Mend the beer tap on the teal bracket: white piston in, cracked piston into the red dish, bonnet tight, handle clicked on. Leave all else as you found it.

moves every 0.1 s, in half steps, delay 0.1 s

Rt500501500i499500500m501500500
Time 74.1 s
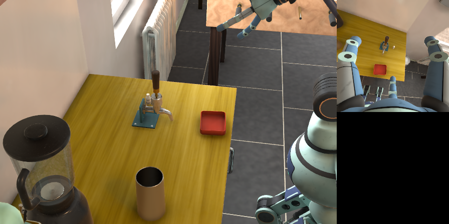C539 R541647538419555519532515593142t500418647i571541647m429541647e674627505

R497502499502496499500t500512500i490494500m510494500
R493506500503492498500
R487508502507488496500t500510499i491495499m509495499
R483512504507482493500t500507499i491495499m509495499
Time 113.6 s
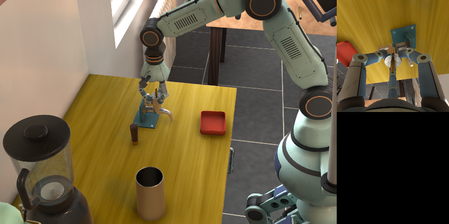C539 R485724544500600500426500567031t500477646i520512646m479512646e563627530

R500496500497394499500
R500496500497396499500
R500496500500398500500
R499496498500398500500
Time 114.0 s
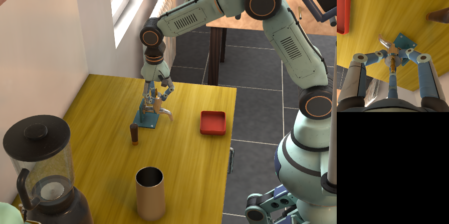C539 R485724544500600500400500504031t500477646i520512646m479512646e563627530

R499496498499398498500
R499496498499394498500
R499496498498396501500
R500496500498394501500
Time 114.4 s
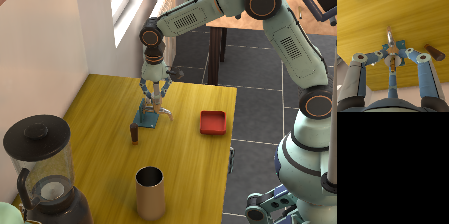C539 R484724545500600500432500426031t500477646i521511646m480512646e563627530

R500496500499396498500
R499496498499394498500
R499496498500396500500
R502496499500396500500i461479469
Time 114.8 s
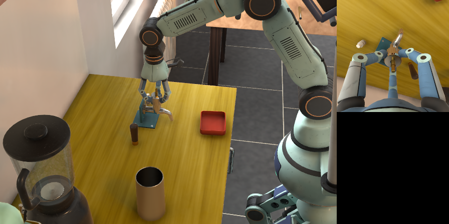C539 R484724545500600500494500400031t500477646i521511646m480512646e563627530

R502494499500396500500
R500494500497396499500
R500494500497394499500
R502494499500404500500
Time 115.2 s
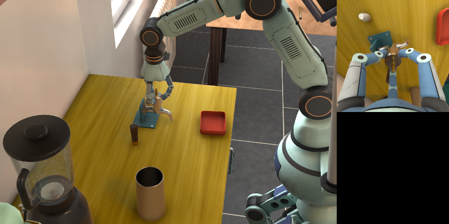C539 R484724545500600500573500431031t500477645i521512646m480512646e563627530

R502494499500440500500
R502494499500478500500
hold
hold
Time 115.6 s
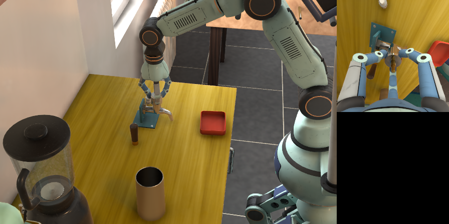C539 R484724545500600500593500462031t500477646i521512646m480512646e563627530

R502500499500500500500
hold
hold
hold
R500500500
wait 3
Rt500529483i462480471m537479471
R502496499500502500500t500515493i479489489m520488489
R502494499t500499500i500500501m500500501
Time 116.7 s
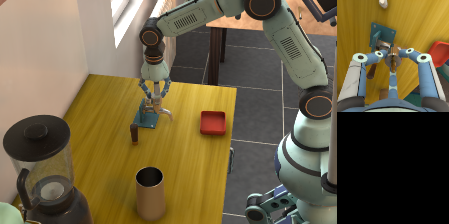C539 R484724545500600500593500462031t500477645i521512646m480512646e563627530

R502494499500502500500t500498500i502501500m498501500
R500496500500510500500t500497500i503502500m497502500
R500498500500546500500t500495500i505504499m495503499
R500500500500582500500t500494500m495503500
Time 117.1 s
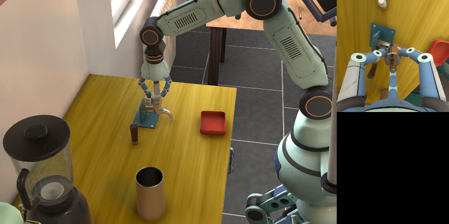C539 R484723544500600500589500455038t500473646i524513646m477514646e563627530

R500500500502600499500i503502500
R500500500503604501500
R500502500501606502500
R500502500500606500500
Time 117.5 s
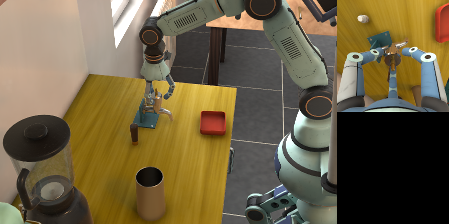C539 R484723544500600500536501407048t500467646i528516646m473516646e563627530

R500500500500604500500
R500500500502606499500
R500500500502602499500
R500500500500604500500
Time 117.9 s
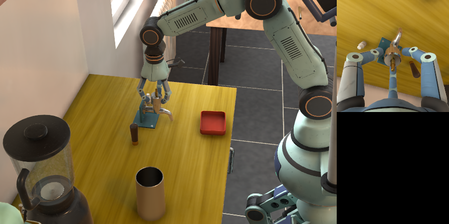C539 R485723544500600500469500405048t500467646i528516646m473516646e563627530

R500500500501604502500
R500500500502604499500
R500502500500604500500
R498502501501602502500
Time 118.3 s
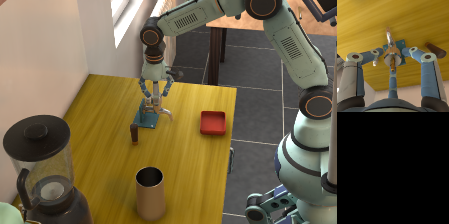C539 R485723544500600500411500455048t500467646i528516646m473516646e563627530

R500500500500604500500
R500500500500606500500
R500500500502604499500
R500500500502604499500
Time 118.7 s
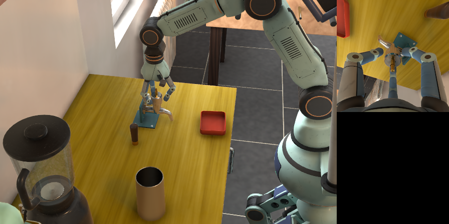C539 R484723544500600500405500530048t500467646i528516646m473516646e563627530

R500500500501604502500
R500500500501604502500
R500500500500604500500
R500502500502604499500
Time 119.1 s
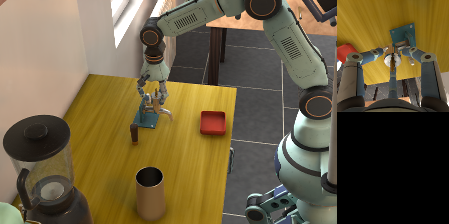C539 R484723544500600500453500588048t500467646i528516646m473516646e563627530

R500502500502604499500
R500500500501596502500
R500500500501562502500
R500500500500522500500
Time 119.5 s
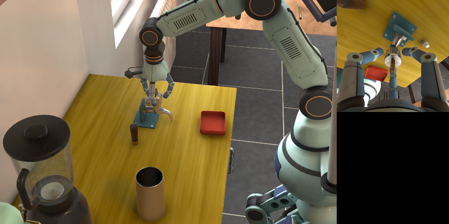C539 R484723545500600500533500595048t500467646i528516646m473516646e563627530

hold
R500500500500500500500
hold
Rt500504500i496498500m503497500
R500500500500498500500
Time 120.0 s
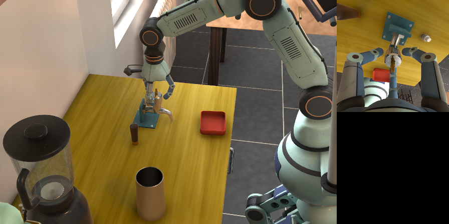C539 R484724544500600500537500593048t500467646i528516646m473516646e563627530

Rm503498500
R500500500500498500500t500503500i497498500m504498500
R500500500500496500500t500503500i497498500
Rt500503500i497498500m504498500
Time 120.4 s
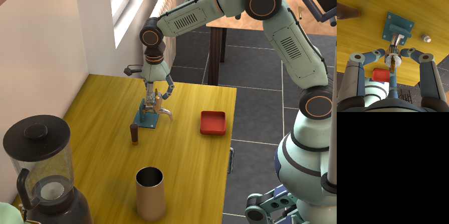C539 R484724544500600500535500593040t500472646i524514646m476514646e563627530

R500500500500490500500t500503500i501500500m499500500
R500500500500456500500t500501501
R500500500500418500500t500511496i484491493m517491493
R500498500499398498500t500523488i469482481m532483480
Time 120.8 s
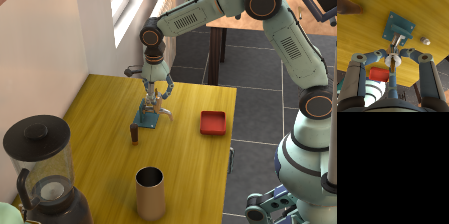C539 R484723544500600500521500598038t500474647i524514647m476513647e563627530

R500498500499396498500t500532480i461477469m540478468
R500498500498398501500t500531481i462478470m539479469
R500496500498394501500t500530482i463478471
R500496500499396498500m540480470
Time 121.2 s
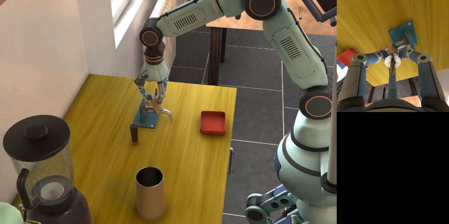C539 R484724544500600500448500585031t500477645i519512645m478511646e563627530

R500496500499394498500i464477471
R500496500497396499500
R500496500498396501500
R500496500500396500500
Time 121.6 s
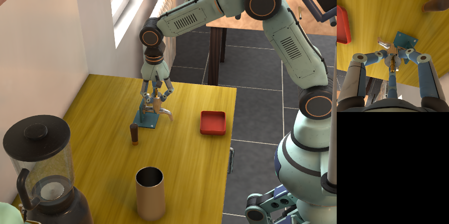C539 R484724544500600500401500514031t500477645i520512645m479511645e563627530

R500494500499396498500
R500494500499396498500
R500494500497394499500
R500494500498396501500
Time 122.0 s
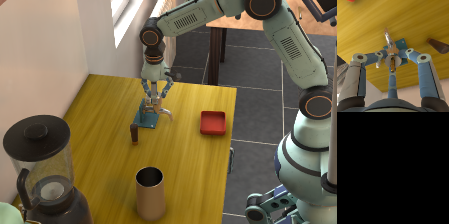C539 R485723544500600500419500441031t500477645i520512645m479511645e563627530

R499494498500396500500
R499494498500396500500
R499494498499396498500m539481470
R500494500499394498500
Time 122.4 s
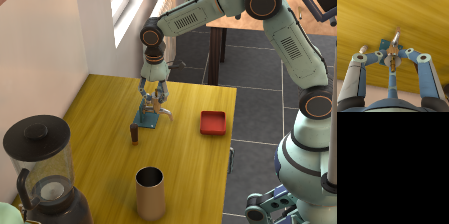C539 R484723545500600500483500401031t500477645i520512645m479511645e563627530

R500494500500394500500
R499492498500396500500
R501492497500398500500
R500492500500396500500
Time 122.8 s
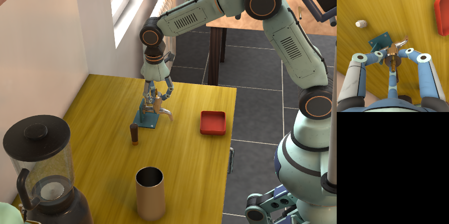C539 R484723544500600500558500418031t500477645i521512646m480512645e563627530

R502498499499402498500
R500500500499438498500
hold
Rt500527484i464479473m536481473
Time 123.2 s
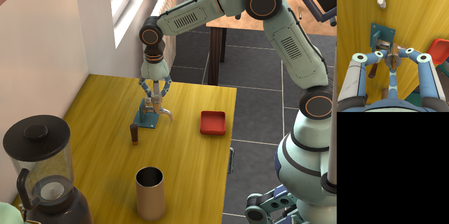C539 R484722544500600500593500462031t500477645i521512646m480512645e563627530

Rt500522489i470483481m531485481
R500496500t500520490i472484482m529486483
R500476500500506500500
R500454500500514500500
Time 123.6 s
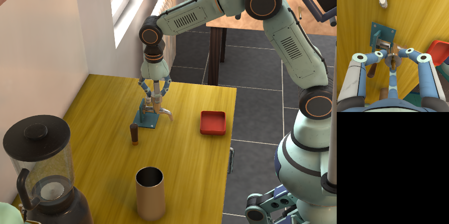C539 R484722544500600500592500462032t500477645i521512646m480512646e563627530

R502442499500516500500
R501440502500516500500t500524487i468482477m533483478
R503438505500516500500t500527485i464480474m536481475
R510440515500516500500t500530482i462478469m539480470
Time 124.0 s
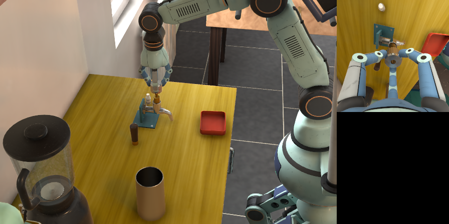C539 R485707545500600500586500449031t500477645i521512646m480512646e568624529

R527472540500516500500
R544506565500516500500
R552536574500516500500t500529483
R551550572500516500500
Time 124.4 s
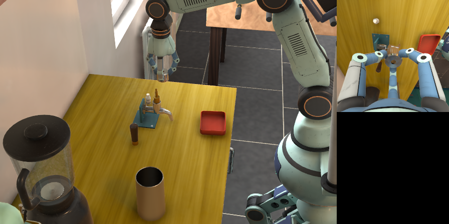C539 R493707556500600500580500439031t500477645i521512646m480512646e573622532

R547562570500516500500
R541570561502516499500
R532582544502514499500
R520590525500514500500
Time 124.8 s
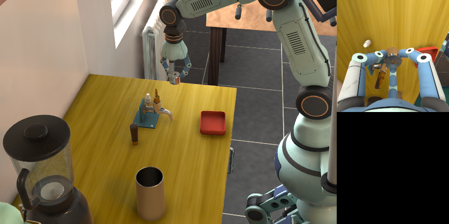C539 R502723569500600500572500431031t500477645i521512646m480512646e572623536

R509590510500516500500i461479469m538479470
R502580503502516499500
R500564500502516499500
R499548498501516502500
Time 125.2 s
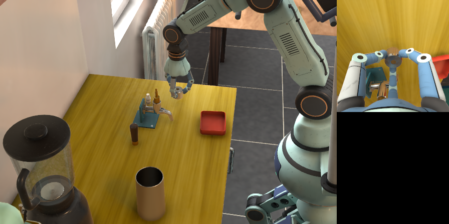C539 R503740571501600500563500422031t500477645i521512646m480512646e565627540

R500530500501516502500
R502518499500514500500
R502508499500508500500
R500502500
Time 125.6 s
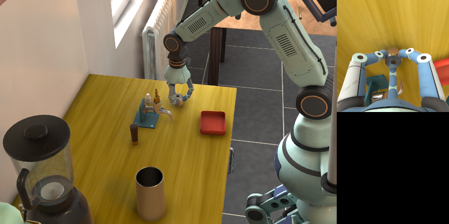C539 R503745571500600500555500417031t500477645i521512646m480512646e563629541

hold
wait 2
R500502500
hold
R500500500
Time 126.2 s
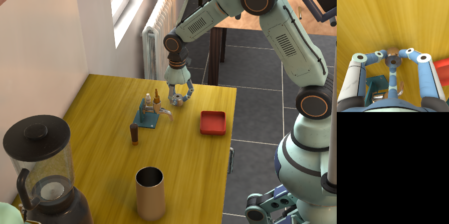C539 R503745571500600500555500417031t500477645i521512646m480512646e563629541

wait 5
Rt500527484i463479471m537481472
Rt500514494i480489490m520490490
R500500500500498500500t500499500i500500501m500500501
Rt500498500i502501500m498501500
R500498500500498500500t500496500i503502500m497502500
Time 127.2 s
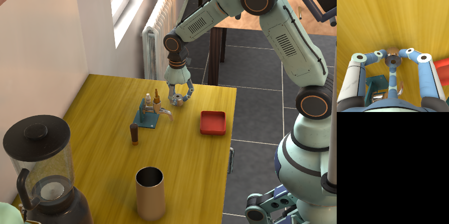C539 R503745571500600500556500417036t500475645i522513647m478513646e563629541

R500484500500496500500t500494500i505503499m495503499
R500464500500494500500t500493501i505503500m495503500
R500440500500492500500t500496501
R500420500500490500500
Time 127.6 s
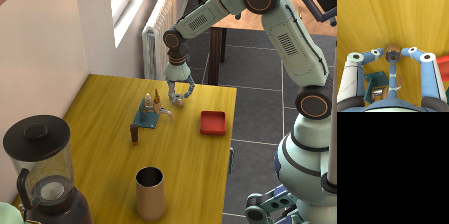C539 R503740571500600500559500419047t500468646i527516646m473515646e565628540

R500408500500490500500
R496398498500488500500
R488402486500488500500
R480410470499490498500
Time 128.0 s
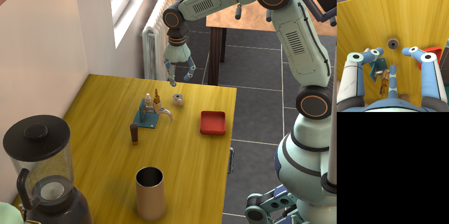C539 R502719570499600500565501424049t500468646i528516646m472516646e573622536

R463440445499490498500
R447468425500488500500
R444490420500488500500
R446496423500490500500
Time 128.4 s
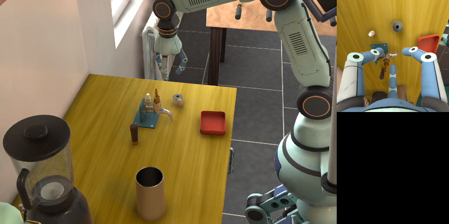C539 R493708557500600500571501430049t500468646i528516646m472516646e574621532

R455498434500490500500
R465500449498490501500
R481502472498494501500
hold
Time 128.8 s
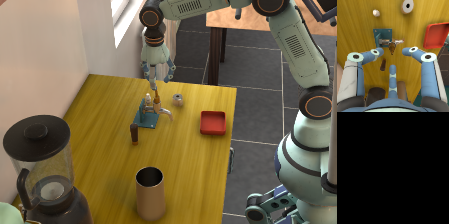C539 R485708544500600500576500435049t500468646i528516646m472516646e568624529

hold
hold
hold
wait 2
R498526501t500504500i497498500m503498500
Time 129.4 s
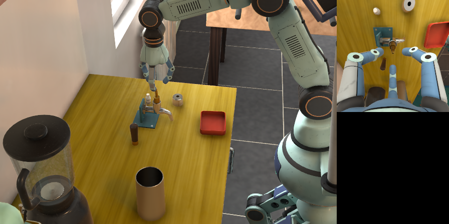C539 R485708544500600500576500435049t500468646i528516646m472516646e567624529

R498552501
R498562501t500504500i496498500m503498500
R500556500t500504500i497498500m503498500
R500546500t500504500i497498500m503498500
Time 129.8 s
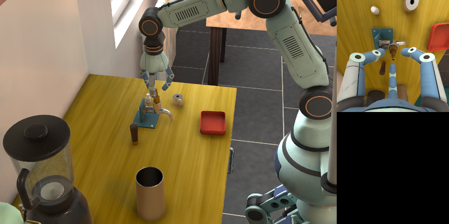C539 R484716544500600500576500435042t500472646i525515646m475514646e565626530

R500532500t500504500i497498500m503498500
R500516500t500504500i497498500m503498500
Rt500504500i497498500m503498500
Rt500504500i496498500m504498500
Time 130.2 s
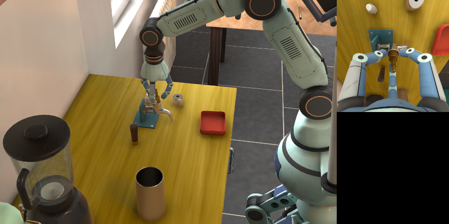C539 R484724544500600500576500435033t500477646i522512646m478512646e563627530

Rt500504500i501501500
Rt500504500m504498500
Rt500504500m504498500
Rt500504500
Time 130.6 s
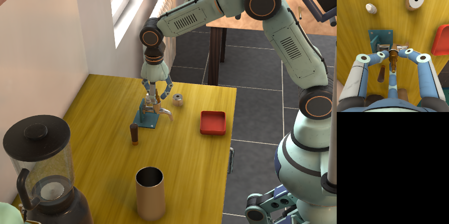C539 R484724544500600500576500435025t500483646i521512646m483510646e563627530

Rt500504500m504498500
Rt500499500m504498500
Rt500502499i498499499m502499499
Rt500506497i493496497m506497496
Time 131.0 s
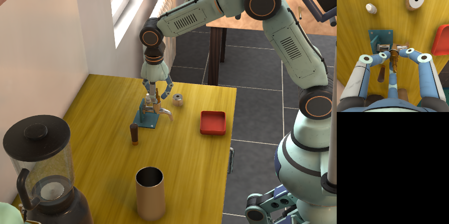C539 R484724544500600500576500435022t500485647i522513646m485508647e563627530

Rt500507497i492495497m507496496
hold
Rt500507497i493496498m508495496
Rt500508496i492495496m509494495
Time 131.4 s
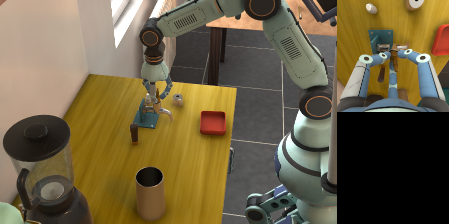C539 R484724544500600500576500435017t500486646i518510645m487508645e563627530

Rt500509496i491495496m510493495
hold
R500498500i491495496
R500484500500496500500
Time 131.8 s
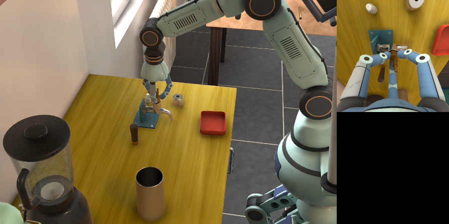C539 R484724544500600500576500435016t500487646i517510645m488507645e563627530

R502468499500492500500
R504456492500490500500
R508452480500490500500
R520474451500492500500t500510495i489494494m511493493
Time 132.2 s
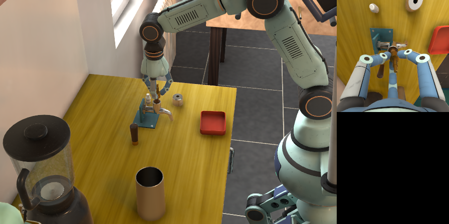C539 R485718544500600500579500439015t500487646i517510645m488507645e565626529

R532502423499492498500t500511494i487493493m513492492
R539526411499490498500t500512493i485492492m515491490
R539542411500490500500m515491491
R534562422500492500500t500512494m514491491
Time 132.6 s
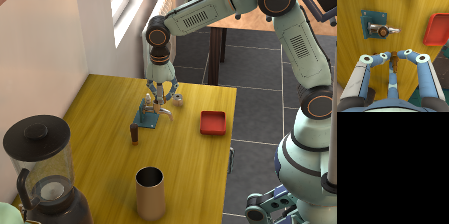C539 R491717529500600500583500445014t500488645i517510644m488507645e571622525

R527578441500492500500
R517586464499490498500
R507584486497490499500
R502572496498492501500
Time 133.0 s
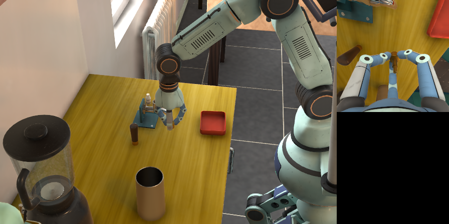C539 R497736516500600500587500452014t500488645i516510644m488507645e566625521

R500552500500492500500
R501534502500492500500
R500520500500492500500t500507497i491494496m509495496
R500510500
